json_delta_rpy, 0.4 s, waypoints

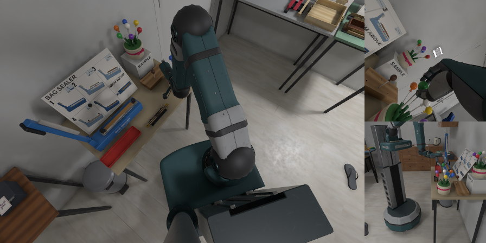R 642 69 224, 65 -11 -75, 74 32 59, 22, tips 15 28 125, 21 65 126, 4 65 128. Camera -2 157 938, 40 -11 -91, -27 -96 0

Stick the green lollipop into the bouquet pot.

{"arm": {"position": {"x": 4.5, "y": -1.9, "z": -8.6}, "rotation": {"roll": -3.7, "pitch": 1.1, "yaw": 0.8}, "grip": 0.08, "thumb": {"thumb_x": 0.2, "thumb_y": 8.7, "thumb_z": -2.0}, "index": {"index_x": -0.4, "index_y": -4.4, "index_z": -1.0}, "middle": {"middle_x": 0.3, "middle_y": -2.7, "middle_z": -1.7}}}
